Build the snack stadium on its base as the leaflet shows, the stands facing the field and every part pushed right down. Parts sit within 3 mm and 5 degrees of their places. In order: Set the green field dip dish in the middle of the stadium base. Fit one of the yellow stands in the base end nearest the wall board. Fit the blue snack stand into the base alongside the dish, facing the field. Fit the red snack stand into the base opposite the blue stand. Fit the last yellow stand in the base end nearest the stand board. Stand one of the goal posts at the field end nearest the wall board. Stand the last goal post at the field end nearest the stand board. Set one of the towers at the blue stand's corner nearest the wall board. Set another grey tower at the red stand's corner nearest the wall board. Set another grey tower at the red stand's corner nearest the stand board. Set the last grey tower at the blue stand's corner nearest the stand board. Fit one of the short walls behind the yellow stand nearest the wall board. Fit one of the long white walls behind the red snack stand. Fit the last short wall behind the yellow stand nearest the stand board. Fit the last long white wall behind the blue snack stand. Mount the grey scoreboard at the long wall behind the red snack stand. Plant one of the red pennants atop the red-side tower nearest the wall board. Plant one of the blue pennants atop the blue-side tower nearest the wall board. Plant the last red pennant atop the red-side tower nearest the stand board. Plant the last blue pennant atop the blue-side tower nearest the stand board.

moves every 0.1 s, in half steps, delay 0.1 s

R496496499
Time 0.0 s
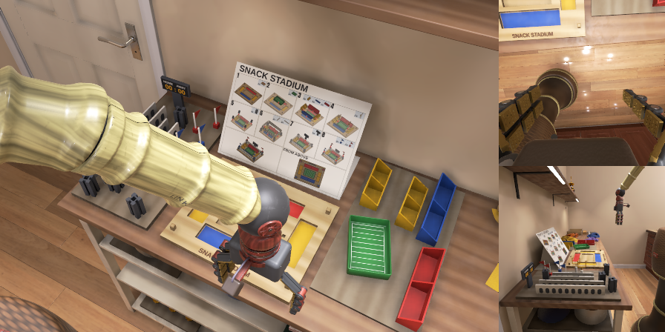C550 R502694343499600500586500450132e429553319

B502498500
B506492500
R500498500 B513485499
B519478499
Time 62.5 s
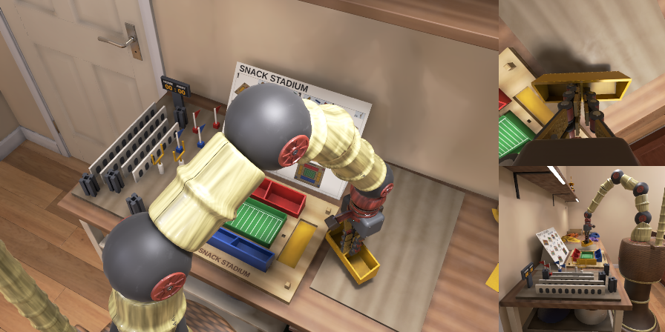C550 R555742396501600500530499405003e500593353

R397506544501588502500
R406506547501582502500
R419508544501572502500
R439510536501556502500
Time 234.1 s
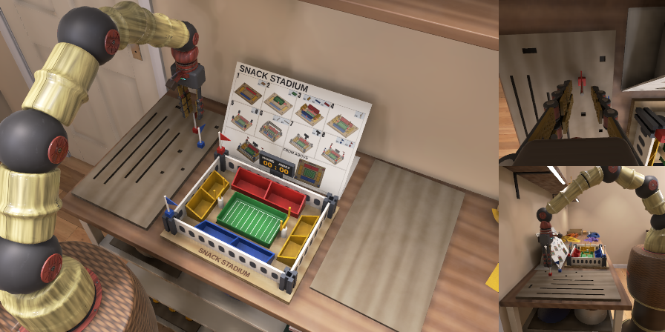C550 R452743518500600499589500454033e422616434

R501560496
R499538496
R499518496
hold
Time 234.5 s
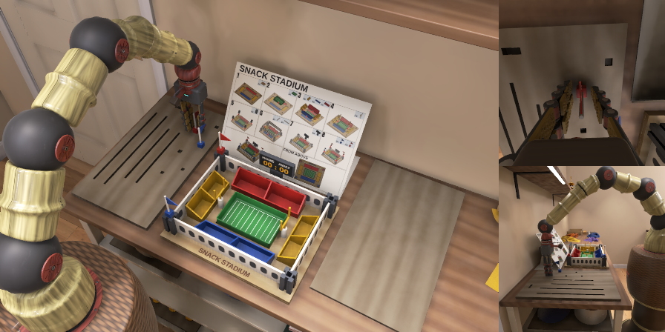C550 R452757518500600499589500454033e424623438

hold
R501496498500502500467
hold
hold
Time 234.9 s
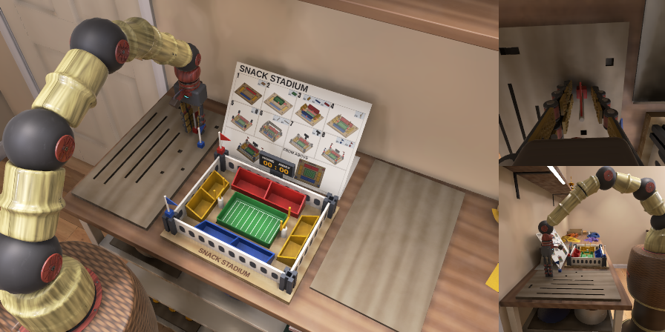C550 R452757518500600499588500453033e424623438

hold
hold
hold
hold
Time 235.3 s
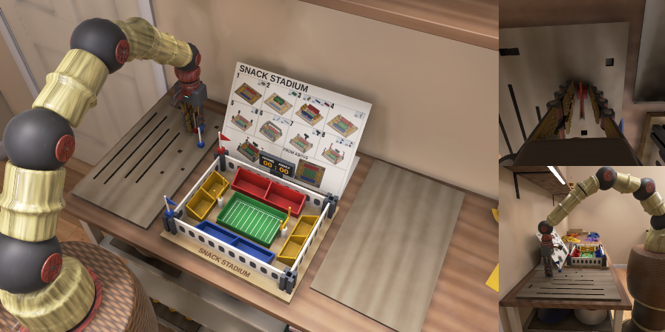C550 R452757518500600499588500453019e424624438

hold
hold
hold
hold
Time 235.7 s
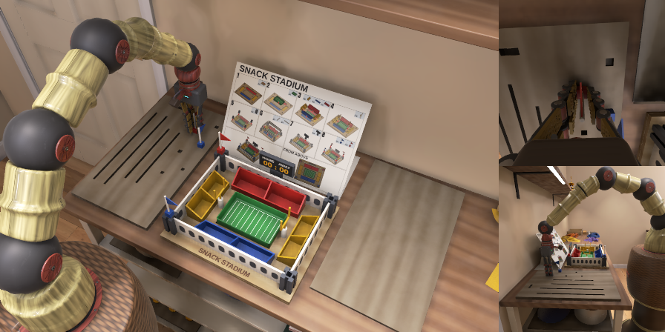C550 R452757518500600499588500453017e424624438

hold
R501472496
R501446496
R504418495502498501500
R507406490500496500500
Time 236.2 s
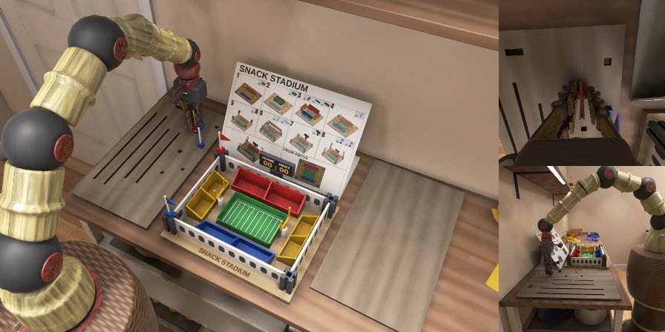C550 R452750518500600500588500453017e423618435

R518400482500492500500
R532402472498486499500
R551410457498478499500
R570420444500472500500
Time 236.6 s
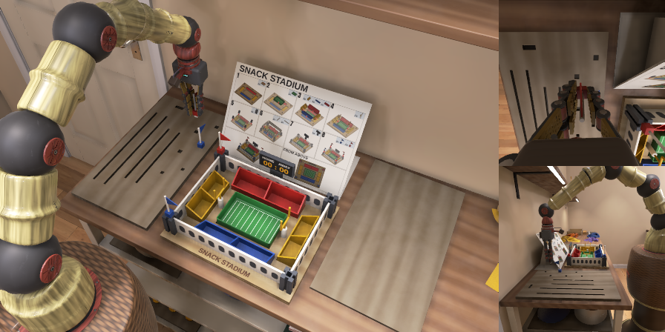C550 R457730513500600500592500461017e423606426

R581438433499468502500
R587452428498464499500
R589468427498462499500
R589476427498460499500
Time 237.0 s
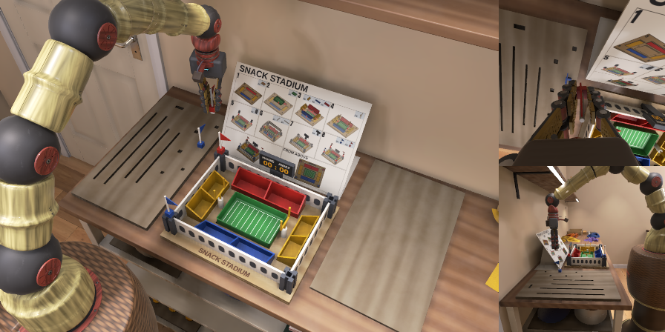C550 R474718499500600501599500485017e430599415

R590482425498460499500
R591482423499462498500
R591486423499462498500
R590488425501462498500
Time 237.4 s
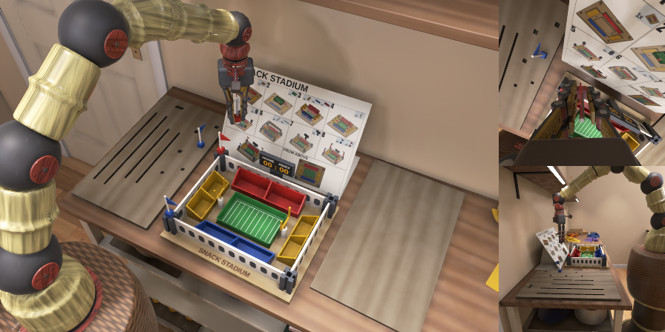C550 R493714483499600500599500514017e437597407

R589494427500462500500
R590498425499462498500
R590504425499462498500
R589508427499462498500
